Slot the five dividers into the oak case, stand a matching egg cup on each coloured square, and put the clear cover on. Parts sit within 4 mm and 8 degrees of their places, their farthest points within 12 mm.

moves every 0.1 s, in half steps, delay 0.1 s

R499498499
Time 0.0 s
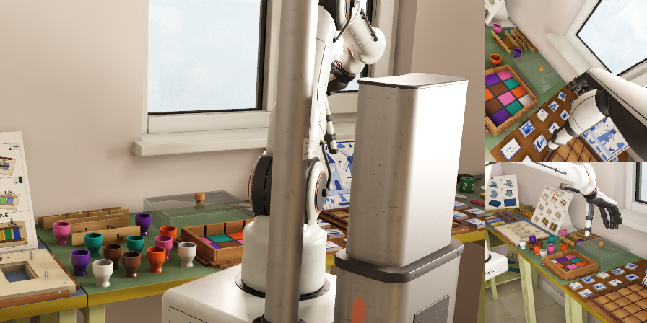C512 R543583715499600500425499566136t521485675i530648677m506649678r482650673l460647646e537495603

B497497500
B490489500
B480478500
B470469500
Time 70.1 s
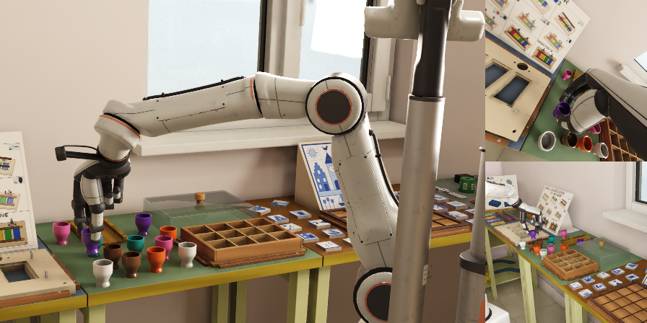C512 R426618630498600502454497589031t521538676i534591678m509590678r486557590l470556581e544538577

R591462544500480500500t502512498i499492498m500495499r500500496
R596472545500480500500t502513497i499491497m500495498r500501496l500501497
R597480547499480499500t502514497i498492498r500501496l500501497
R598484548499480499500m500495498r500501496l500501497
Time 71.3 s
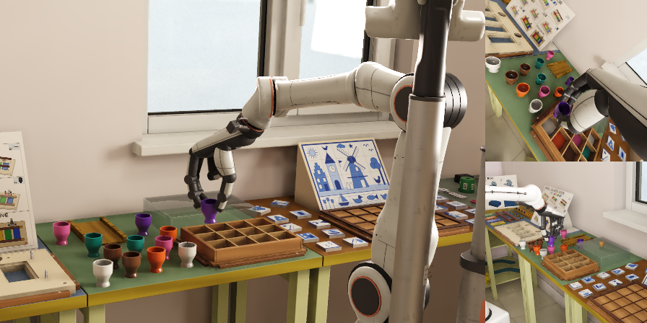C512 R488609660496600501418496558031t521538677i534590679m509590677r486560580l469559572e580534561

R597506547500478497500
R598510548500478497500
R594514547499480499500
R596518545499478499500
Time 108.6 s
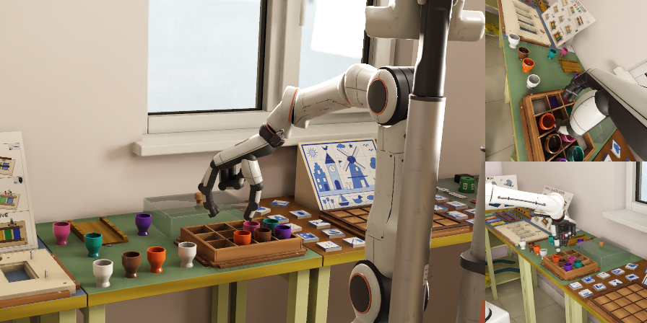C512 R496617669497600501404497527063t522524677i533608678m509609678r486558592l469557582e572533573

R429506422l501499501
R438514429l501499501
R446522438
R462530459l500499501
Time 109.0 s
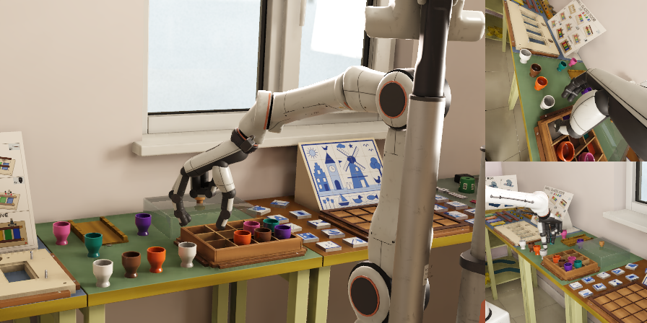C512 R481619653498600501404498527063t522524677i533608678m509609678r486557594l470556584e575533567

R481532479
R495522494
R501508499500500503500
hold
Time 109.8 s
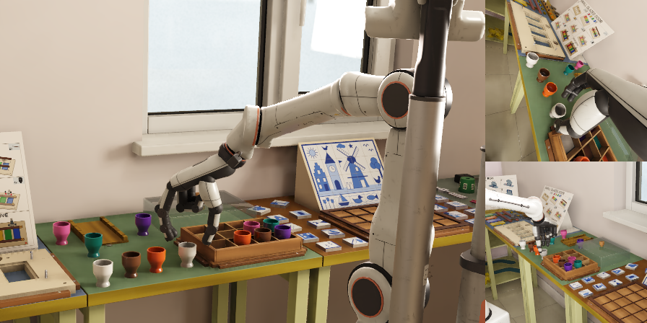C512 R475625647496600501404496527061t522525677i533608678m509608678r486557594l469555584e575533568

R501522499t499504500i500494500m500495500
R501516501t499504500i500494500m500495500
R501510501t500504500i500494500m500495500
Rt500504500i500494500m500495500
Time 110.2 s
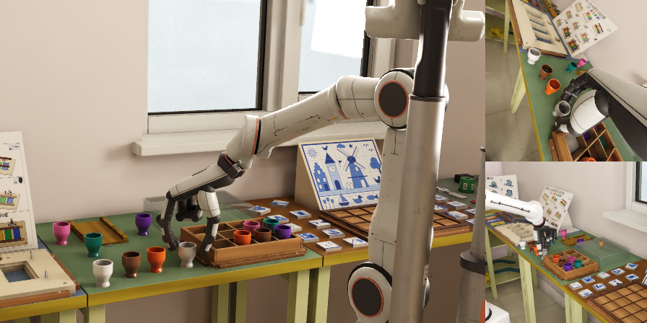C512 R475630647497600501404497527048t521531677i533599678m509601678r486557594l469555584e574533569

Rt500504500i500494500m500495500
Rt500504500i500493500m500495500
Rt500505500i500493500m500495500
Rt500500499i500498500m500495500
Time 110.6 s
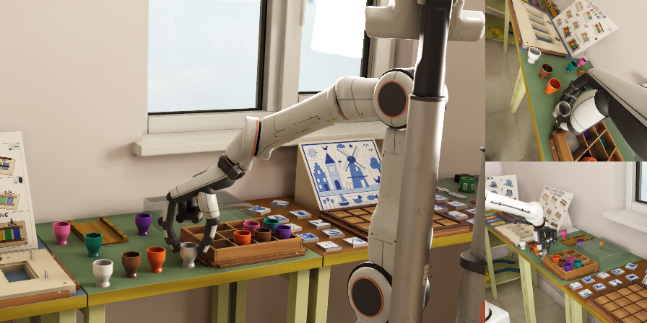C512 R475631647497600501404496527036t521535677i533591679m509595678r486557594l469555584e574533569

R500496500t500499500i500499499m500495500
R501480501m500495500
R504460504t500501500i500498499m500499499
R512440516t501507499i500496499m500499499r500501499l501500499
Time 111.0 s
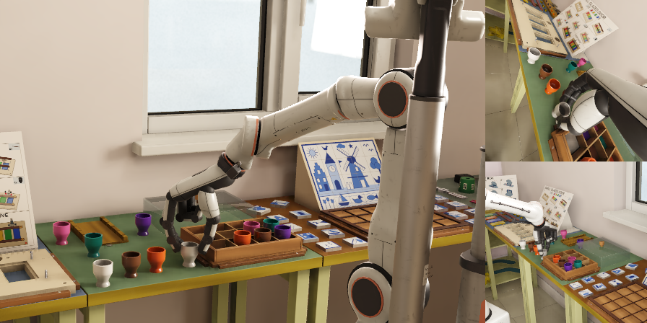C512 R475630647497600501404497527034t521533677i534589678m509589678r486557594l469555584e574533569

R524434532t501512498i499494499m500497499r500500496l501501496
R539440551t501515497i499493498m500495498r500500496
R548454567t501513497r500500496l501501496
R555468578t501514497i499491498m500493498r500500496l501501497
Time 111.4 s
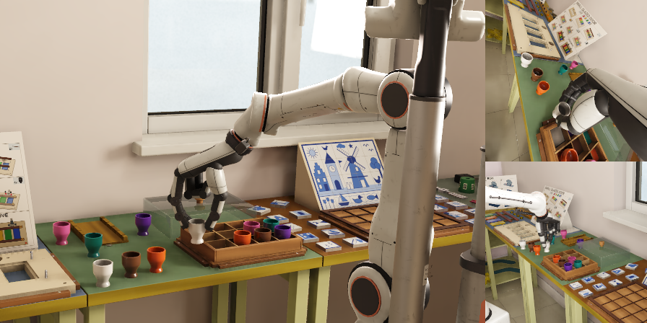C512 R480617653496600501404496527032t521536677i534589678m509589678r486557591l470556581e575533567

R559480582r500500496l501501497
R560490583r500501496l500501497
R558496585r500501496l500501497
R558500585
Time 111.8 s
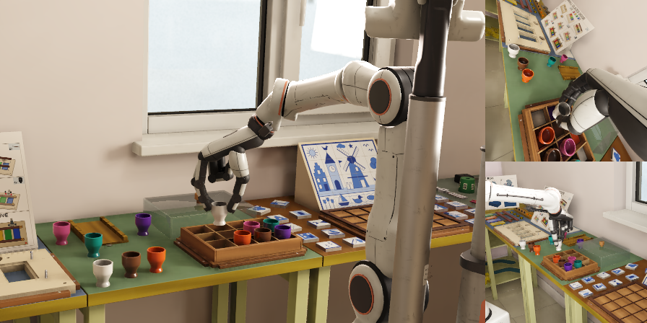C512 R492612670496600501404496527031t521536677i534588678m509589678r486557586l470557577e571533574

R560502583r499501496l500501497
R560506583
R557510580
R553518573r500502498l500501499
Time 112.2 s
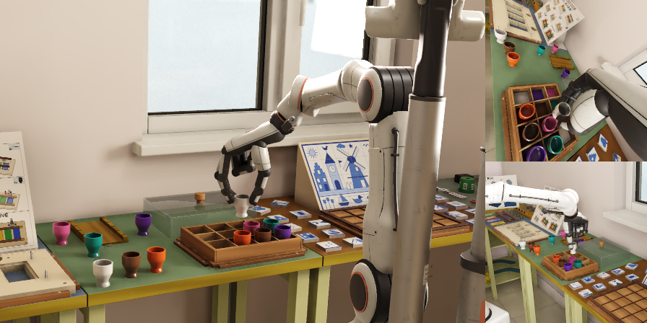C512 R505612689496600501404496527031t521536677i534588678m509588678r486558581l469559573e568535587

R547524566
R532530544
R520530525t502514497r499502499
R508518509
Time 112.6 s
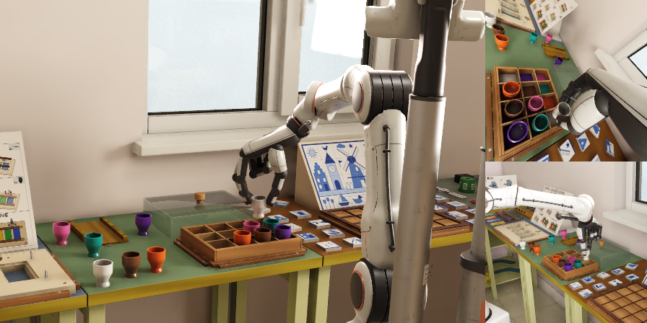C512 R515618703496600500404496527031t521536677i534588678m509588678r486560580l469560572e568538599

Rt502510498i499494498m499496498
hold
Rt501510498
hold
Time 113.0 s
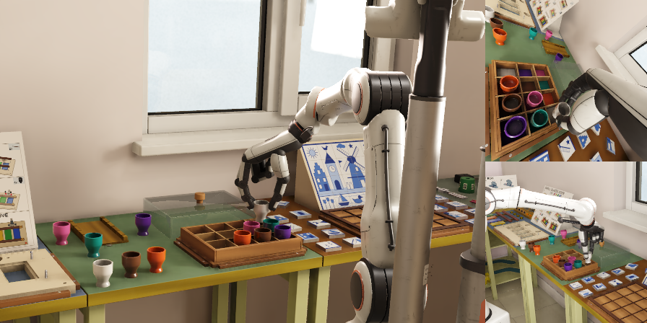C512 R516620704496600501404496527031t521535677i534588678m509588678r485561579l469560572e568538600

hold
hold
hold
R500498497
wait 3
R497508500499500501500
R496518501496500501500
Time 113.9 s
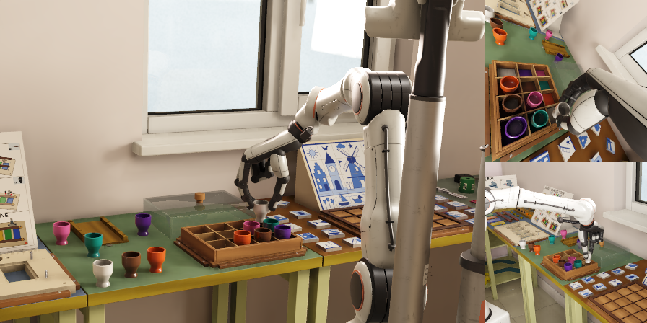C512 R515620704496600501404496527031t521535677i534588678m508588678r485561579l469560572e568538600

R497526500
R500526500499500501500
R501522499
R501516499
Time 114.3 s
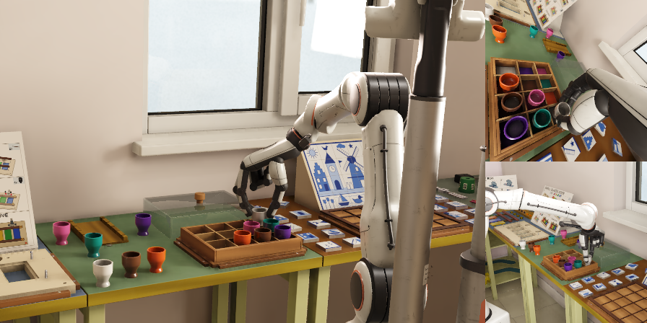C512 R515626704496600499404496527031t521535677i534588678m508588678r485561579l469560572e567539602

R500510497
R500504497
hold
hold
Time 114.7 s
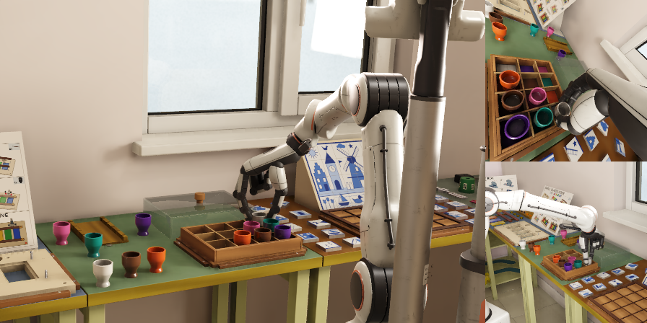C512 R515628704495600499404496527031t521535677i534588678m508588678r485561579l469560572e567539603

R501500499t500508499i499495499m500498500
Rt500503500i500498500m500499500
Rt500499500i500501500m500501500
Ri500501500
R501496499t500498500i500502500m500502500
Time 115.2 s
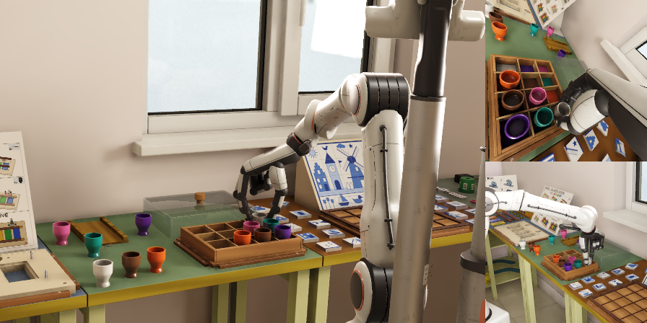C512 R515628704495600499404496527034t521534677i534589679m508590678r485561579l469560572e567539603

R500490497t500498500i500503500m500503500
R499474499t501495500i500507500m500507500r500499502l500499502
R496460496t501491500i500514500m500513500l500500504
R483458478t500489500i499516500m500515500r500497508l500498505
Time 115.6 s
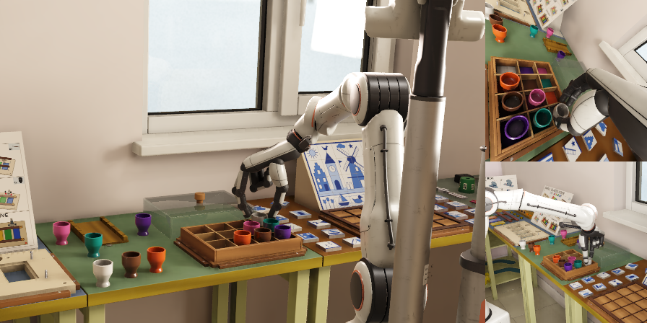C512 R515625704496600499404496527044t521530677i534595679m508595678r485560581l468559574e568539602

R465468459t500494500r500498505l502497508
R446476438t500499500r501496506
R435482426t500502500r501498505l501499503
R430486418l500500502
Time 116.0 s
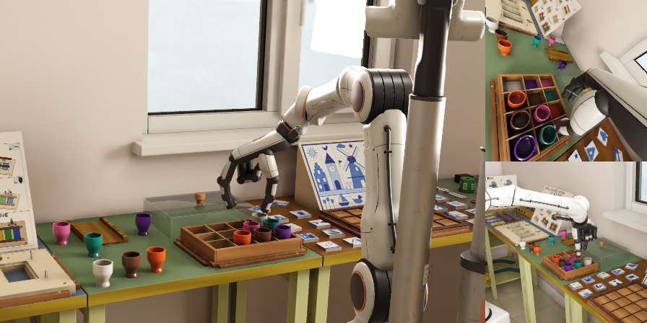C512 R506619694496600499404496527064t521523677i533609679m509608678r486556588l470556582e567537595

R427490415503500500500r500500503l500500502
R426492413r499501502
R430494418r499501502l501499501
R429496416l501499501
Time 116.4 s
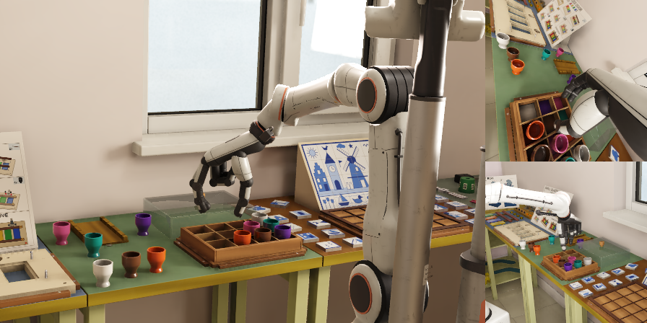C512 R490617676496600500404496527063t521524677i533609679m509608678r486556592l469556584e568534582

R426498416
R427498417
R427498417
R429502416
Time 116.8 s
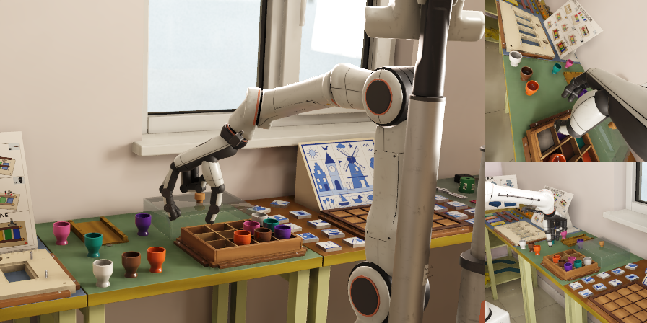C512 R474617658497600500404497527063t521524677i533609679m509608678r486557593l470555585e570533574

R427502417
R427506417
R429508419501500501500
R434514425
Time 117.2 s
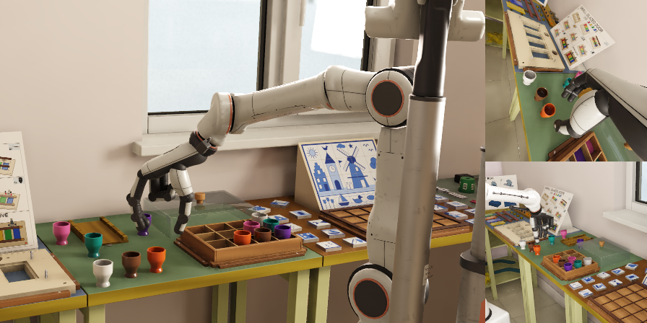C512 R458618640497600500404497527063t521524677i533609679m509608678r486557593l470555585e571533572

R442518434
R461526454
R480528475
R492518491
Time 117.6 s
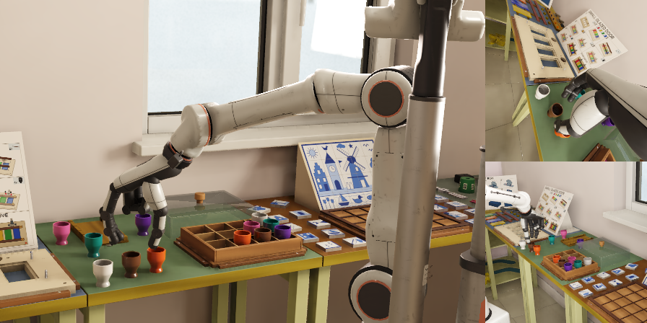C512 R447623628497600501404497528063t521524677i533609679m509608678r486557593l470555585e569534573

R499506499
hold
hold
hold
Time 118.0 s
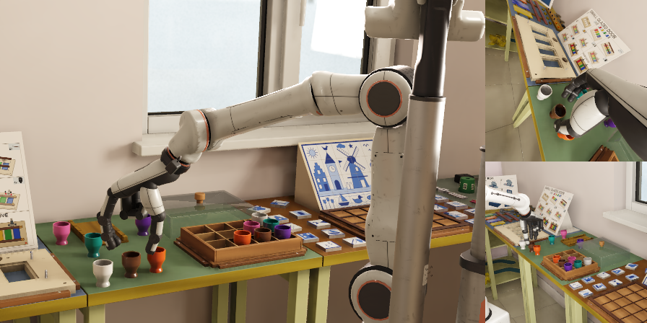C512 R446624627496600501404496527063t521524677i533609679m509608678r486557593l470555585e568534573

hold
R504500502
hold
hold
R501498501
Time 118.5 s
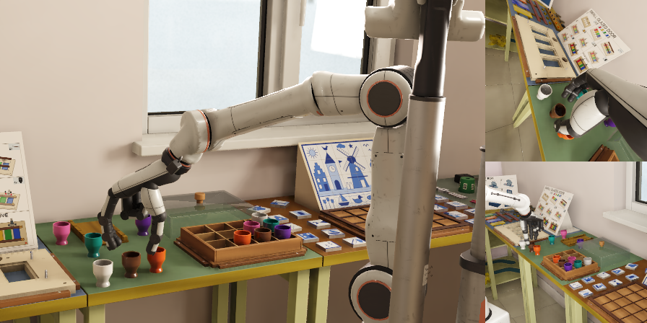C512 R447625627496600500404496527063t521524677i533609679m509608678r486557593l470555585e568534573

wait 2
R501510501t500506500i500494500m500494500
R501522501
R501526499t500505500i500493500m500494500
R501522499t500505500i500493500m500494500
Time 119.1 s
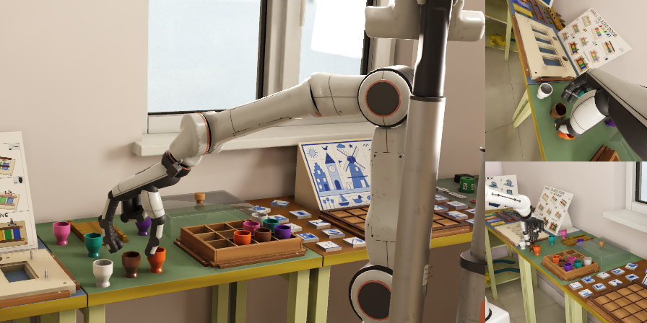C512 R447627628496600501404496527054t521528677i533604679m508604678r486557593l470555585e567534574

R501516499500498500500t500505500i500493500m500494500
R503510500t500505500i500493500m500494500
Rt500505500i500493500m500494500
Rt500505500i500493500m501494500
